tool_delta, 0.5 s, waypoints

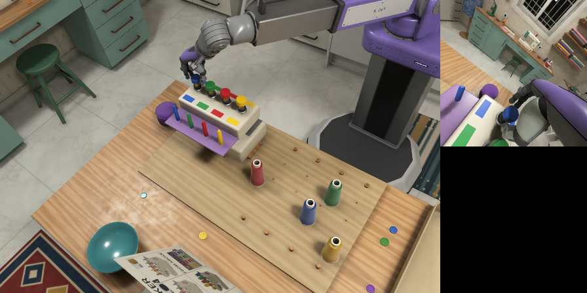R -169 782 831, 1 100 0, -76 1 66, 40, tips 15 20 122, 24 76 123, 7 74 123, -9 29 73, -17 30 64. Base. Camera 1037, -9 81 58, 99 11 0

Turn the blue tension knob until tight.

R500500500499500371498t500500500i500498500m500500500r500501504l499502505 B500500500
